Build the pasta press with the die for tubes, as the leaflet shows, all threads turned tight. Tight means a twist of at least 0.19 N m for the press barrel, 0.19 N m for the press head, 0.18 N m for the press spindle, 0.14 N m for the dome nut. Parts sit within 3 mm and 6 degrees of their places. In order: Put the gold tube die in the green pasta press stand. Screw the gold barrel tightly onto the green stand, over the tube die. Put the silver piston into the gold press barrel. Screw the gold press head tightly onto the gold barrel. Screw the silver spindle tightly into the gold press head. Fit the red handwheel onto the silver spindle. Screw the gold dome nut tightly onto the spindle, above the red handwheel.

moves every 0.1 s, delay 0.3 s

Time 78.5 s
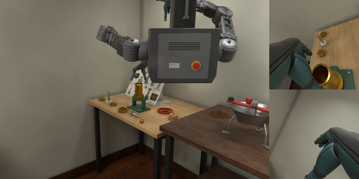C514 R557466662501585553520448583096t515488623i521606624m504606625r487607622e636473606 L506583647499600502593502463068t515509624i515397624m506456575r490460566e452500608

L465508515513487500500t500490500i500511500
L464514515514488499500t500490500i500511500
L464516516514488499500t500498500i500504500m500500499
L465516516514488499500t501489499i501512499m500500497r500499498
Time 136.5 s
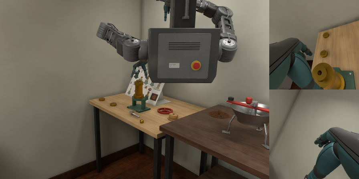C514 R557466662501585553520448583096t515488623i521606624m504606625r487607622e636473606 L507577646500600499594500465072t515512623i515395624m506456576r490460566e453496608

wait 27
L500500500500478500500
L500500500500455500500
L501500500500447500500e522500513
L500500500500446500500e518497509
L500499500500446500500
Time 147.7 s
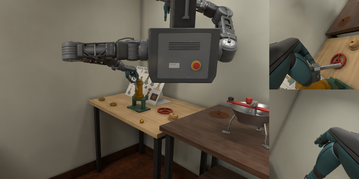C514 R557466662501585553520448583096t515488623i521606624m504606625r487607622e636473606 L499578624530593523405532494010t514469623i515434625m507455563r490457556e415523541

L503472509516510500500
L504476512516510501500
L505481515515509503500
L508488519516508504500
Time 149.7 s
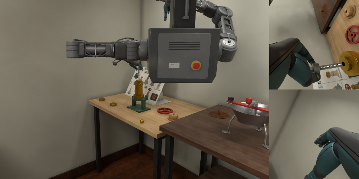C514 R557466662501585553520448583096t515488623i521606624m504606625r487607622e636473606 L507563647537564568411502546010t515469623i515434625m507455563r490457556e416521557

hold
hold
hold
hold
L500500499
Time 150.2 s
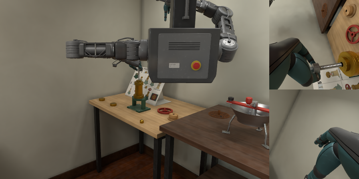C514 R557466662501585553520448583096t515488623i521606624m504606625r487607622e636473606 L507564647538563568411503546010t515469623i515434625m507455563r490457556e416521556

L500501499
L500502500
L500502500
L500502500
L500502500
L500502500
hold
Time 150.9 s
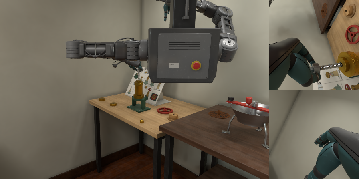C514 R557466662501585553520448583096t515488623i521606624m504606625r487607622e636473606 L507564646538563568411503546010t515469623i515434625m507455563r490457556e416521556

hold
L500501500t502480493i503521492
Lt501500500i500501500
Lt500502500i500498500
Lt500504500i500496500
Lt500512500i500490500m500501503r500501502
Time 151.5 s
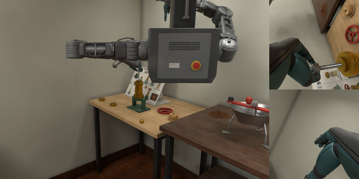C514 R557466662501585553520448583096t515488623i521606624m504606625r487607622e636473606 L507565646538563568411503546010t514470623i515434625m507455563r490457556e416521556

Lt501514500i501489500m500501506r500501505
Lt501509500i501495500r500501506
Lt500503500m500500506r500501505
L498499496t500499501i500502500m500500506r500501505
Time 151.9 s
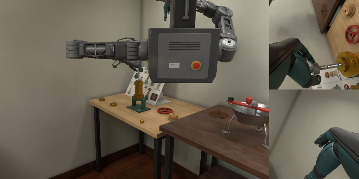C514 R557466662501585553520448583096t515488623i521606624m504606625r487607622e636473606 L507565646538563568411503546021t514477624i515426625m507455564r490458557e416521556

L494498489r500501504
L491497484
L491496483m499500501
L493497487
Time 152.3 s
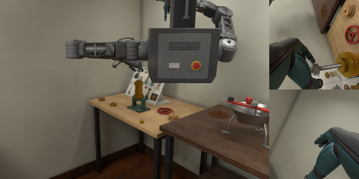C514 R557466662501585553520448583096t515488623i521606624m504606625r487607622e636473606 L506565645538563568411503546028t515483624i515423625m507456572r490459564e416521555

hold
L499500498
hold
L500500500m500500501
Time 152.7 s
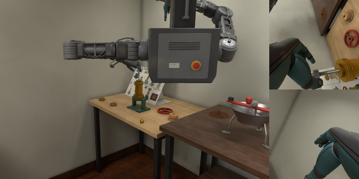C514 R557466662501585553520448583096t515488623i521606624m504606625r487607622e636473606 L503564639538563568411503546028t515482625i515424625m506456574r490459565e415522546

Lt500501500i500499501
Lt500507501i501491502m500499510
Lt500518501i501482501m499487534
Lt500525499i504478499m499457548r500500501
Lt500523497i505483498m499443539
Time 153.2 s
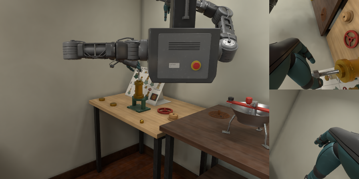C514 R557466662501585553520448583096t515488623i521606624m504606625r487607622e636473606 L503564639538563568411503546028t515483625i515423625m506456574r490459565e415522546

Li507487498m500456518
Lm502475502
Lm502489500
hold
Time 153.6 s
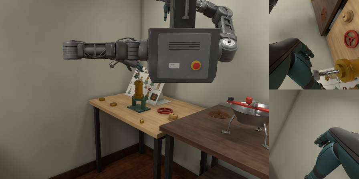C514 R557466662501585553520448583096t515488623i521606624m504606625r487607622e636473606 L503564639538563568411503546080t515506624i519401626m505421623r490459566e415522546

hold
hold
hold
hold
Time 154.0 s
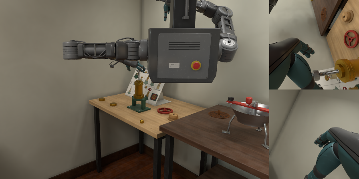C514 R557466662501585553520448583096t515488623i521606624m504606625r487607622e636473606 L503564639538563568411503546096t515512623i524394624m506395625r490459566e415522546

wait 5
L497493496494496500500t500484502i500513501m500509500
L494486491487492500500t500482502i500515501m500511500
L493483489484491499500t500483501i500514500m500511499
L493483489484491499500t500488500i500512500m500511500
L494484491485490500500t500488500i500513500m500512500
L495485492485490500500i500511500m500512500
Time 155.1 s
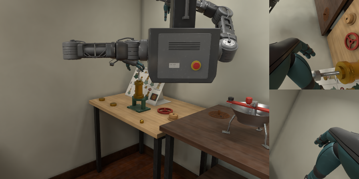C514 R557466662501585553520448583096t515488623i521606624m504606625r487607622e636473606 L501561637534569564409507540083t515501624i524405626m506401626r490459566e415521544

L497486496485490500500i500505500m500512500
L499488500485490501500i500503500m500505500
L502491504485489502500t500502500i500501500m499500500
L505494508485489502500t501492499i500506500m500503499r500500499
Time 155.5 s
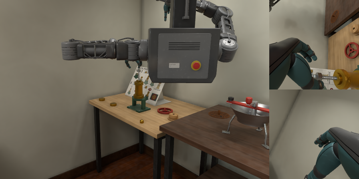C514 R557466662501585553520448583096t515488623i521606624m504606625r487607622e636473606 L499555632526582551404515524053t515486624i524420625m506415625r490459566e415521542

L508496512486488502500t500501500i500501500m500501500
L510497516487488503500t501490499i500505500m500506499r500500498
L512498518487488504500t500503500i500497500m500501500r500500501
L512499519487488504500i500498500r500500501
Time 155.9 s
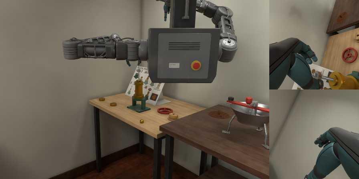C514 R557466662501585553520448583096t515488623i521606624m504606625r487607622e636473606 L499551633517592534401516505047t515484624i524423625m506420625r490459566e415519549

L512499519487488504500m500498501
L511501519487488504500e511491533
L510507516489490503500
L508513513492492502500
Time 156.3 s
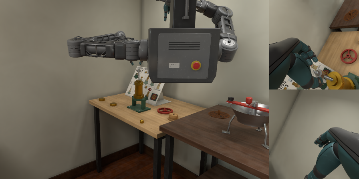C514 R557466662501585553520448583096t515488623i521606624m504606625r487607622e636473606 L503550640507598517402510484043t515481624i524424625m506424625r490460566e418518564

L504520506495496501500
L501523502
L500523500
L500520499
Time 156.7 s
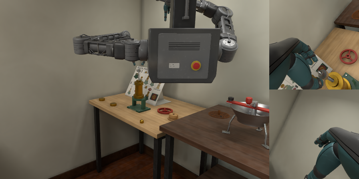C514 R557466662501585553520448583096t515488623i521606624m504606625r487607622e636473606 L507553646501600501405501469046t515484624i524423625m506422626r490459566e422515576

L500511500
L500504500
hold
hold
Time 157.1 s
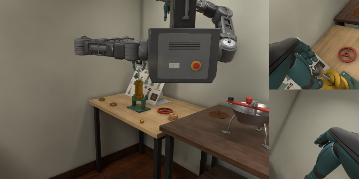C514 R557466662501585553520448583096t515488623i521606624m504606625r487607622e636473606 L507563647500600500405500468046t515484624i524423625m506422626r490459566e422518576

hold
L500501499t500494500i500506500m500506500
Lt500487500i500512500m500512500
Li500512500m500513500
Lt500489500i500510500m500511500
Lt500501500
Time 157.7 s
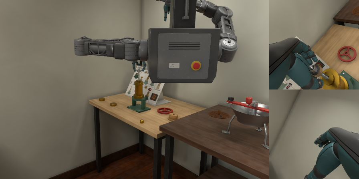C514 R557466662501585553520448583096t515488623i521606624m504606625r487607622e636473606 L507564646500600500405500468044t515483624i524424625m506423626r490459566e422518576

Lt500496499i499502499m500503498r500500499
Lt501485495i499506497m500507496r500500497
Lt502474491i498511496m500511494
L500500500500503500500t503473490i498512496m500512494r500500497
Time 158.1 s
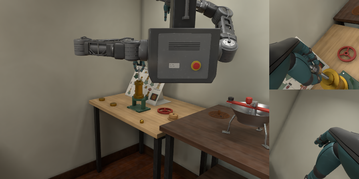C514 R557466662501585553520448583096t515488623i521606624m504606625r487607622e636473606 L508564646500600500405500468023t515474625i524436626m506435626r490459566e422518576

L500499500500520501500i498513496m499513494r500500497
L500499501500539501500
L500499501500550500500i498514496r500500497
L500499501500553500500m500513495r500500497
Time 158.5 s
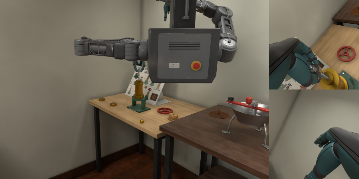C514 R557466662501585553520448583096t515488623i521606624m504606625r487607622e636473606 L507564646500600500404500473020t515471624i523436625m507436625r490459563e422518576

L500499501500554500500e530498541
L501499501500555500500t501475491r500499497
L500499501500555500500
L500499501500555500500
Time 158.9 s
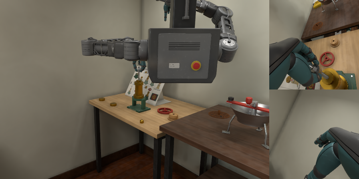C514 R557466662501585553520448583096t515488623i521606624m504606625r487607622e636473606 L507564647500600500411500545020t517471624i524436625m505436625r490459559e430519590

L501499501501555501500r500499499e532483526
L501499500501555501500e530465520
L501499500501555501500e529455514
L501499501501555501500t499474490r500499499e529451508
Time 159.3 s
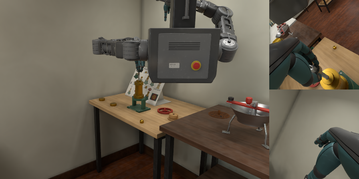C514 R557466662501585553520448583096t515488623i521606624m504606625r487607622e636473606 L507564647501600499472501596020t517471624i524436625m506437625r490458557e443519605

L501499501501555500500e527449501
L500499500501554500500e520457496
L500499500501555500500
L500499500501555500500e497485492
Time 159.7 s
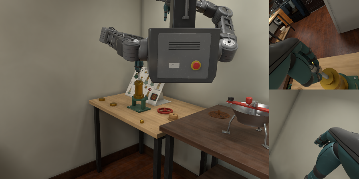C514 R557466662501585553520448583096t515488623i521606624m504606625r487607622e636473606 L508564647501600499551501586020t517471624i524436625m506436625r490457556e456502612

L500499500501555500500
L500499500501555500500
L500499500501555500500e476493481
L500499500501555499500
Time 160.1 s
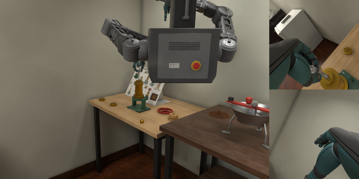C514 R557466662501585553520448583096t515488623i521606624m504606625r487607622e636473606 L507565646500600498597500523020t516471624i524436625m506436625r490457555e460490610

L500499500501555499500
L500499500500555499500
L500499500500555500500
L500499500501555500500t499475490
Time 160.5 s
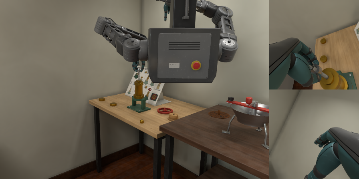C514 R557466662501585553520448583096t515488623i521606624m504606625r487607622e636473606 L507565646500600499583499444020t516471624i524436625m506436625r490457555e451488602

L500499500500552499500
L499499500500549499500
L499499500501538499500
L499498501501518499500
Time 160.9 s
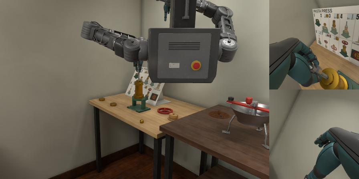C514 R557466662501585553520448583096t515488623i521606624m504606625r487607622e636473606 L507565646499600499516499401020t515471624i524436625m506436625r490457555e432495587

L500498501
hold
L499498501500500500500
hold
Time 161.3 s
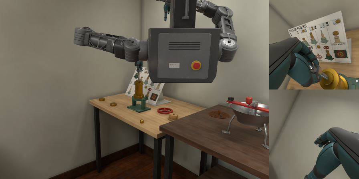C514 R557466662501585553520448583096t515488623i521606624m504606625r487607622e636473606 L507565646500600500473500404020t515471624i524437625m506436625r490457555e423503575

hold
Lt500487497i499507498m500506498
Lt500499500i500501500m500501500
Lt500502500i500498500m500498500
L500499500t500503500i500496500m500496500
Lt500507500i500491500m500491500r500501503
Lt500507500i500492500m500492500r500501505
Lt500504500i500495500m500495500r500501505
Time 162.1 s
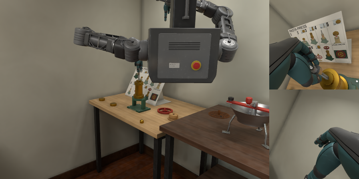C514 R557466662501585553520448583096t515488623i521606624m504606625r487607622e636472606 L507565647500600500473500404023t515474624i524436626m506436626r490457555e423503575

Lr500501505
L500500500499489500500t500499500r500501505
L500500500499469500500r500501505e512499523
L501500500500454500500r500501503
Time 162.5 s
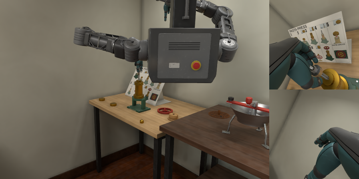C514 R557466662501585553520448583096t515488623i521606624m504606625r487607622e636473606 L507564647500600500473500404038t515480624i524427626m506427626r490458560e423503575

L501500500500448500500
L500499500500447500500
L501499500500447500500e541479540
L501499500500446501500
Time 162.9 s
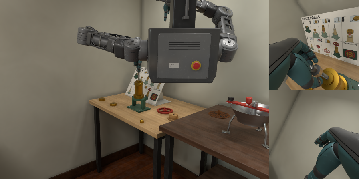C514 R557466662501585553520448583096t515488623i521606624m504606625r487607622e636473606 L507565646500600499513499401037t515479624i524427626m506427626r490459565e428502583

L500500501500446501500e544483531
L501501500499447501500e541481523
L500499500499447501500e538481517
L500499501500447500500e530488513
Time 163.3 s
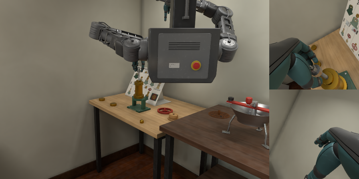C514 R557466662501585553520448583096t515488623i521606624m504606625r487607622e636473606 L507564646501600500580499439037t515479624i524427626m506427626r490460566e444494600

L500500501500447500500
L500500500500447500500
L500500500500447500500e504509506
L499500500500447500500
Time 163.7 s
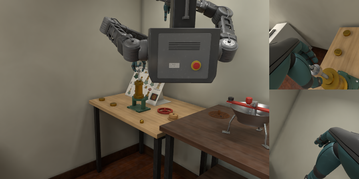C514 R557466662501585553520448583096t515488623i521606624m504606625r487607622e636472606 L508564647500600500599500515037t515479624i524427626m506427626r490460566e460487608

L499500500499447500500
L499500500500447500500
L499500500500447500500
L499501500500447500500
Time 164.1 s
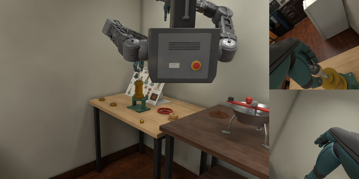C514 R557466662501585553520448583096t515488623i521606624m504606625r487607622e636473606 L508564647500600500558500581037t515479624i524427626m506427626r490460566e461491611

L499501500500447500500
L500500500500448500500
L500500499500448499500
L499500499500447499500e462509465
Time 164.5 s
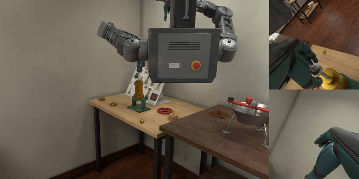C514 R557466662501585553520448583096t515488623i521606624m504606625r487607622e636473606 L508564647500600500482500598037t515479624i524427626m506427626r490460566e452495607

L499500499500447500500e463514463
L500499499500448500500e466515461
L500500500500449500500
L500500500500451499500
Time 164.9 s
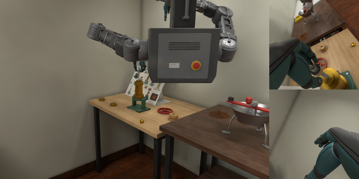C514 R557466662501585553520448583096t515488623i521606624m504606625r487607622e636473606 L507565647500600500418500557037t515479624i524427626m506427626r490460566e438497595

L500500499501456499500
L501500499500460500500
L501500500500470499500
L501499501500486499500
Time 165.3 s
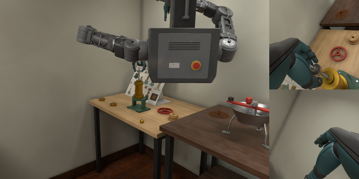C514 R557466662501585553520448583096t515488623i521606624m504606625r487607622e636473606 L507565647499600499401499484037t515479624i524427626m506427626r490460566e426501579

L500500500
hold
Lt500489500i500512500m500512500
Lt500496499i500503499m500503499
